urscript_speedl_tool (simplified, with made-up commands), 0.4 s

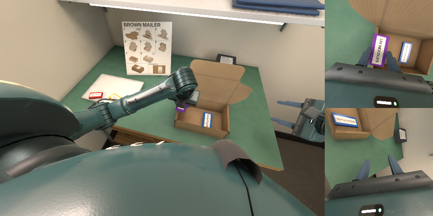R 409 372 261, -14 64 76, 19 -73 65, 51. L 89 451 362, 11 93 36, 95 1 -32, 44. Base. Head 24 53. Camera 569, 0 80 60, 100 0 0

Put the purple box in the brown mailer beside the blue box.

right: speedl(in_tool([0.000, 0.000, 0.000, 0.00, 0.00, 0.00]), a=5)
right: rq_move(137)
left: speedl(in_tool([-0.040, 0.129, 0.122, 0.04, -0.04, -0.09]), a=5)
left: rq_move(177)
set_base([0.000, 0.000, 0.000])
set_head([0.00, 0.00])
